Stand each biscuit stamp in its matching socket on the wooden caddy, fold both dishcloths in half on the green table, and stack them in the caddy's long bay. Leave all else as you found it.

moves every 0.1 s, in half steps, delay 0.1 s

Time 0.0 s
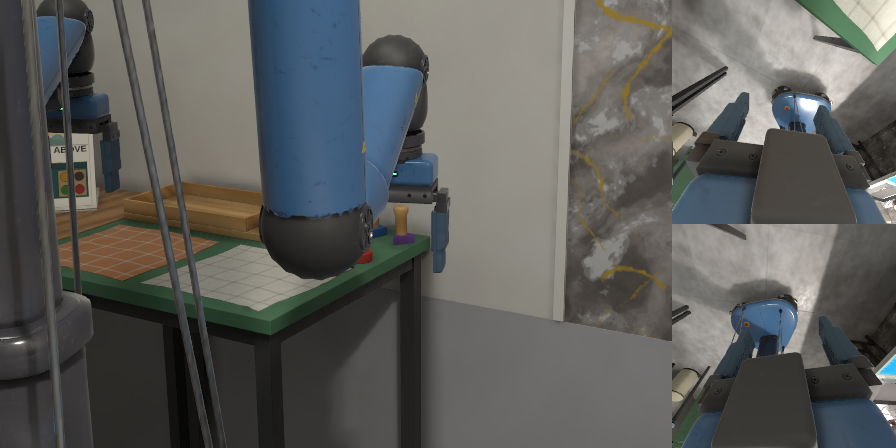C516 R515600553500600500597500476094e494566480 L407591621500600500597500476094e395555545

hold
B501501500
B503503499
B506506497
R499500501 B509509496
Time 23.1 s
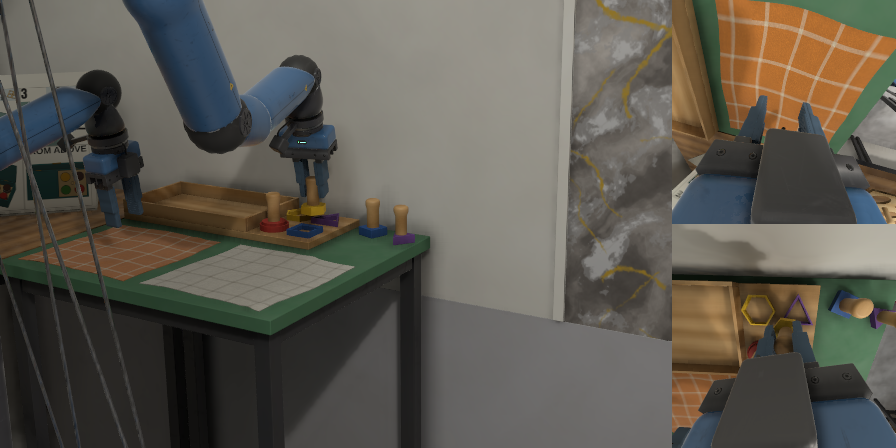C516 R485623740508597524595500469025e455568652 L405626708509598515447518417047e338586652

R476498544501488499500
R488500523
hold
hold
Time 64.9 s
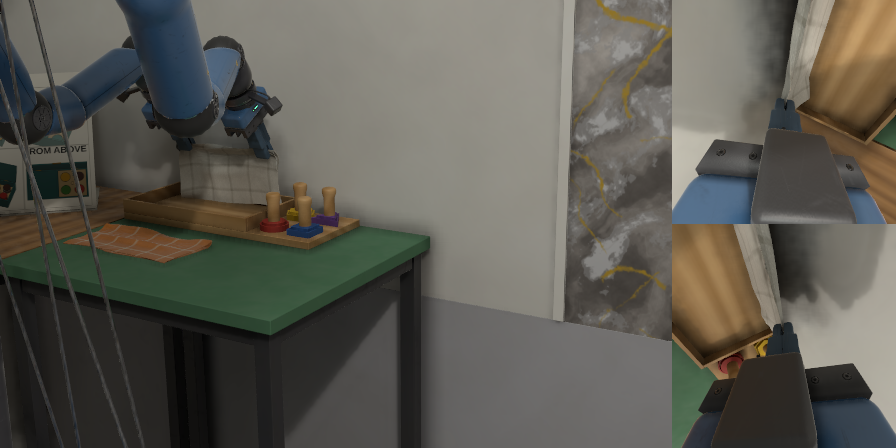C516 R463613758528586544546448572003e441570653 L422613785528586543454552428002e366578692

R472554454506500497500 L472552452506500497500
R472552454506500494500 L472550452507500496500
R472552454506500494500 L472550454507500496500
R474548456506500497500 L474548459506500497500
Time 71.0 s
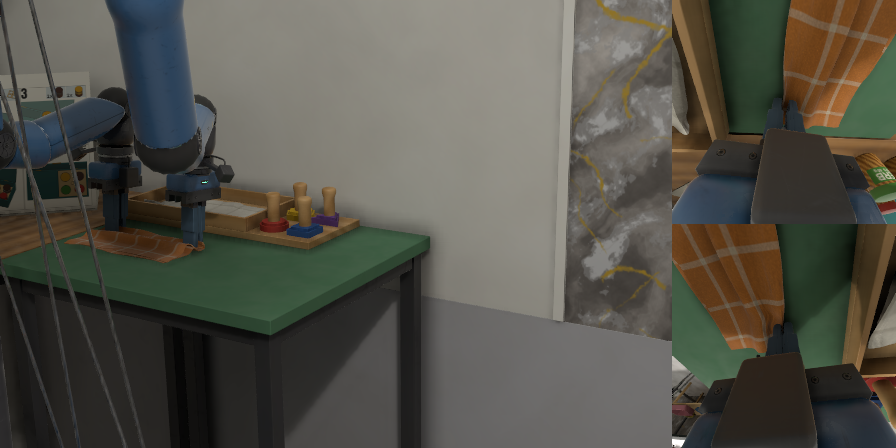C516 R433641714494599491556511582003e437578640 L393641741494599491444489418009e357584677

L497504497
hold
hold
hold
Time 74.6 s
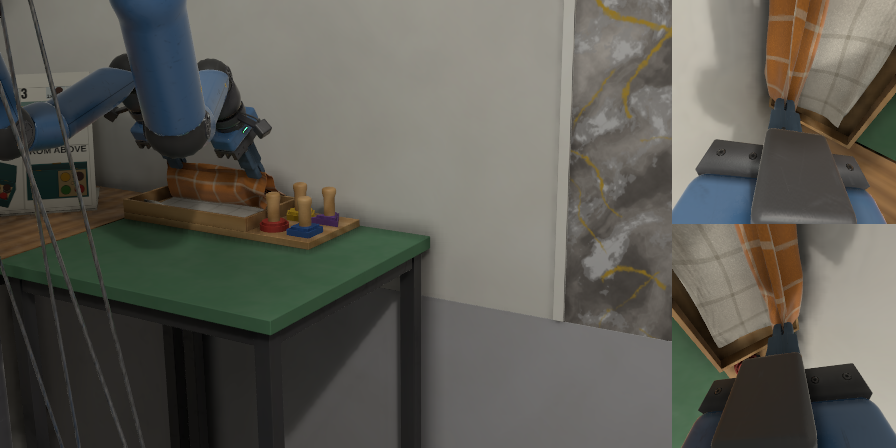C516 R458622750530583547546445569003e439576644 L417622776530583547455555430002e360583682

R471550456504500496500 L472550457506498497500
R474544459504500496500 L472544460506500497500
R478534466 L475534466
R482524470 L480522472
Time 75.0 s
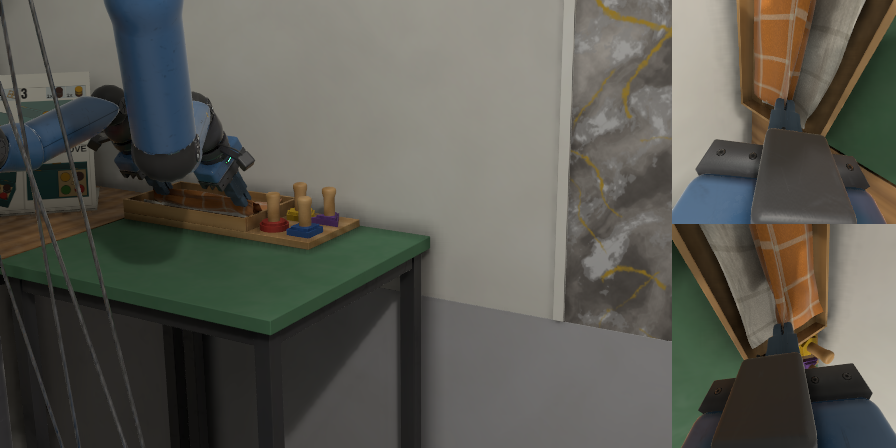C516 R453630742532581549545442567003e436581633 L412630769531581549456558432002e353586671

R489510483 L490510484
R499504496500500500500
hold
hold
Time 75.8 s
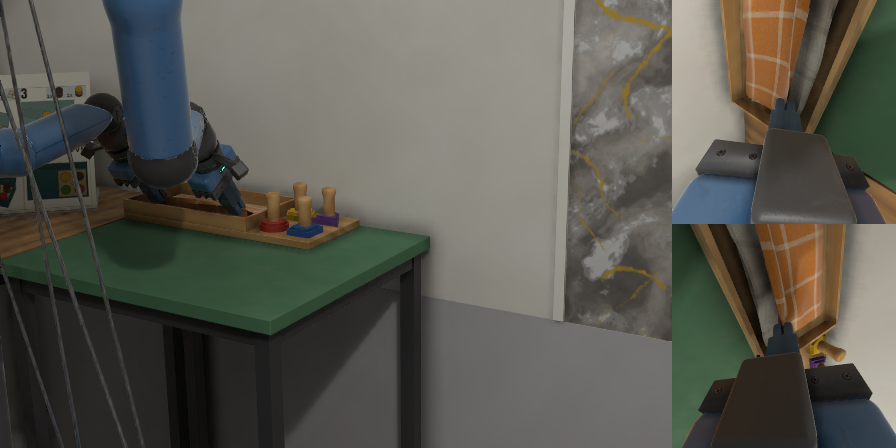C516 R451631740531581549545442568003e436581631 L410631767531581549456558432005e352586669

L500498500
R500496500 L500496500
R499494499 L499494499
R492486489494500503500 L492486489497500503500
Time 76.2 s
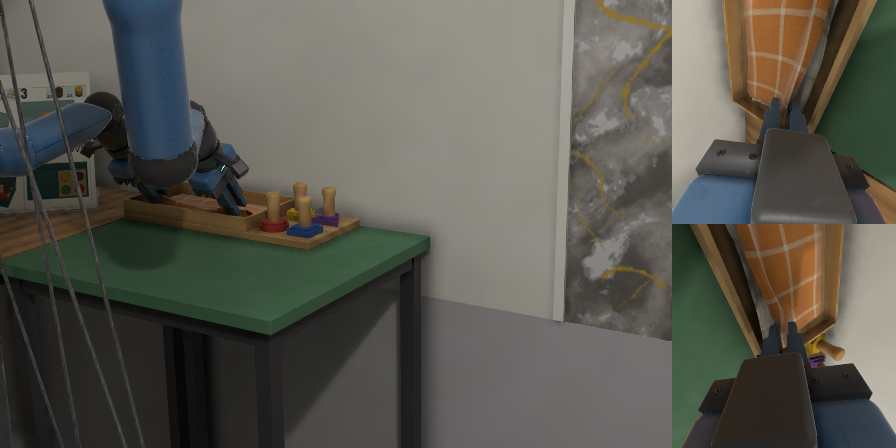C516 R451631740531581549545442568014e436581631 L410631767531581549456558432014e352586669

R485478479489500506500 L486478477491500506500
R482476476486498508500 L485476473487500510500
R482480473484498510500 L483480474483500511500
R482480470481500513500 L482482473481500513500
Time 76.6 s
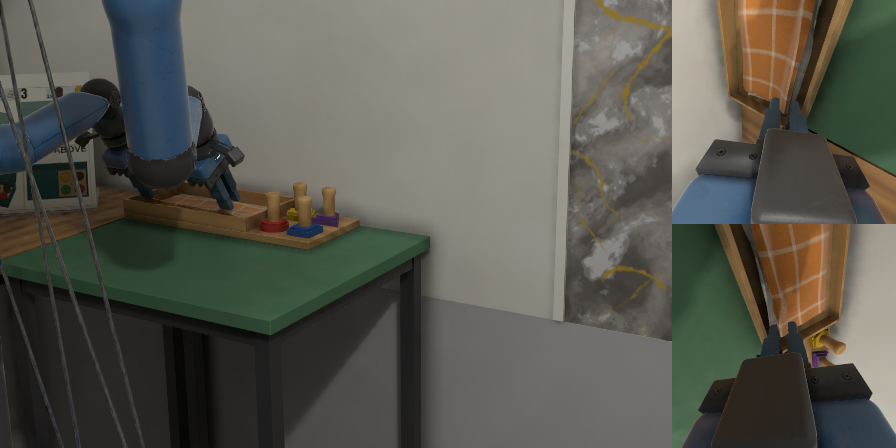C516 R448626735526587541548451573014e436581631 L407626761526587541452549427014e352586669

R479482464480500514540 L478482466481500513540
R472480452480500511540 L467482452481500513540
R462480436482500510540 L457480439480500511540
R457478425483500511540 L450478429482500510540
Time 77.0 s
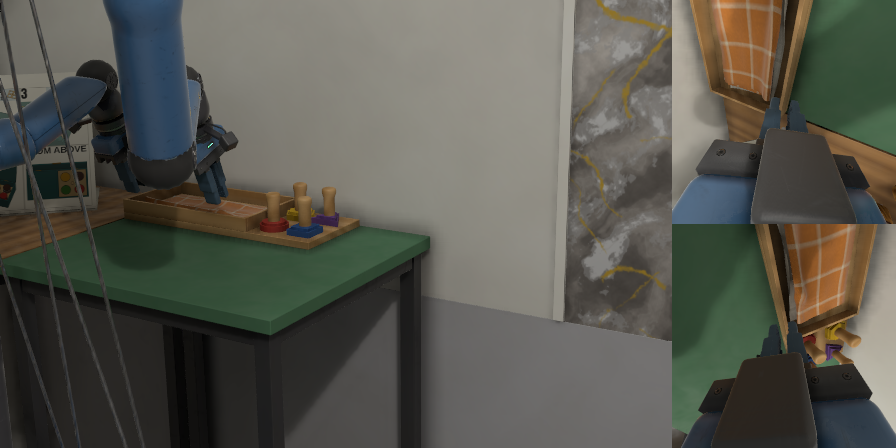C516 R441622724518594528551467579014e435582629 L400622751518594528449533421014e351586667

R457478425483500511540 L450478429484500510540
R467482440486502508531 L461484443487500510540
R476488459491502506500 L473490462490500507540
R489496480494500503500 L487496481494500503540
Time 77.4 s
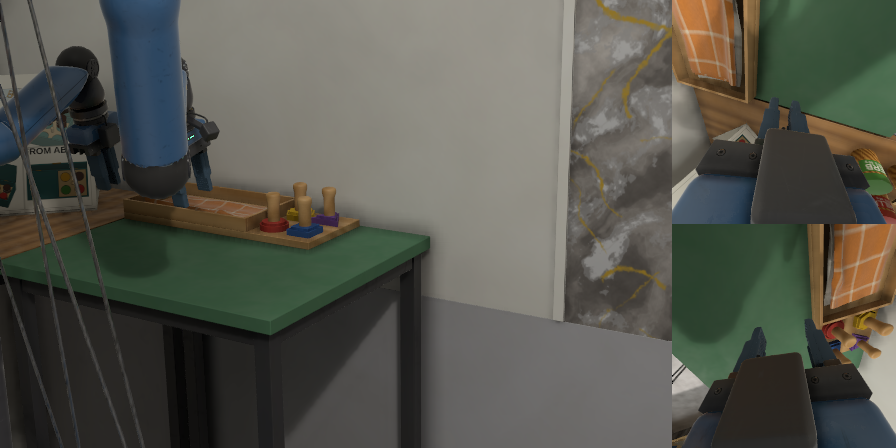C516 R434617710512598518554478582060e435584624 L391618738512598519447522418031e348587661

L496498496499500501529
L500500500
hold
hold
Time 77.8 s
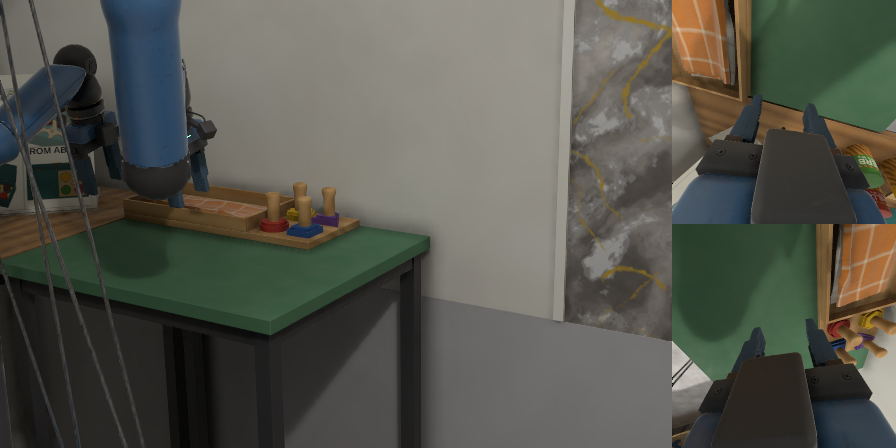C516 R434618710511598517553480582060e435584624 L390618738511598518447521418060e348587661

hold
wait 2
R499498499
L499498499
hold
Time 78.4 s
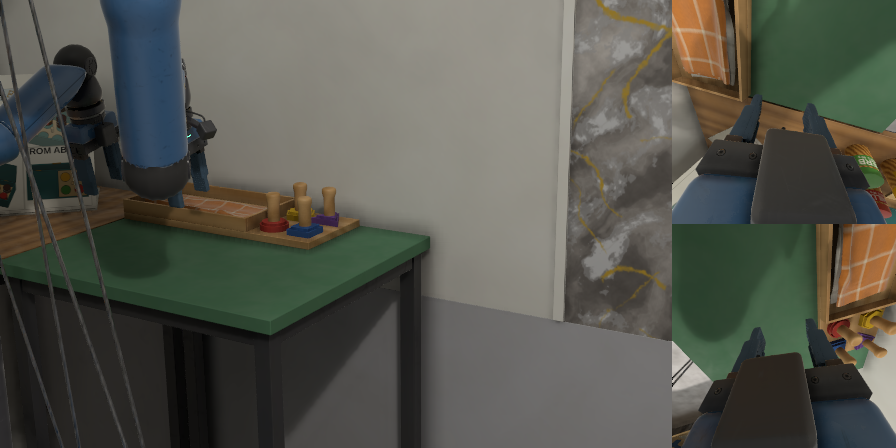C516 R433617710511598517554480582060e435584624 L390618738511598518447521418060e348587661

hold
hold
hold
hold
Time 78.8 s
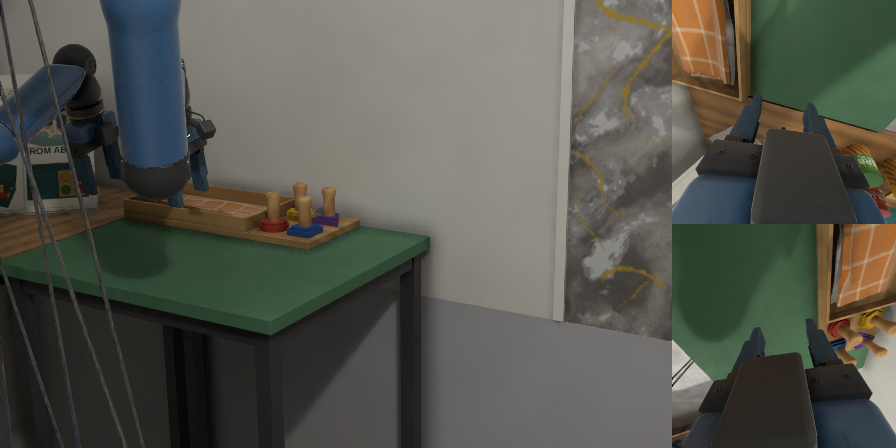C516 R433617710511598517554479582060e435584624 L390618738511598518447521418060e348587661

hold
hold
hold
hold
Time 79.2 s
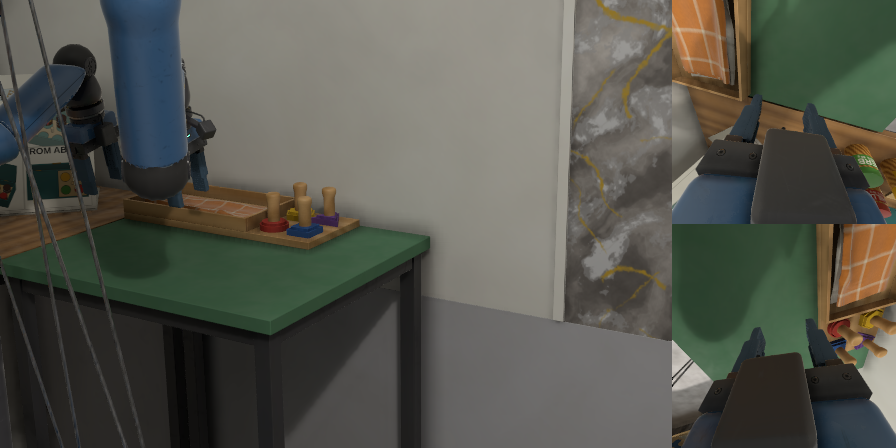C516 R433617710511598517554479582060e435584624 L390618738511598518447521418060e348587661

done
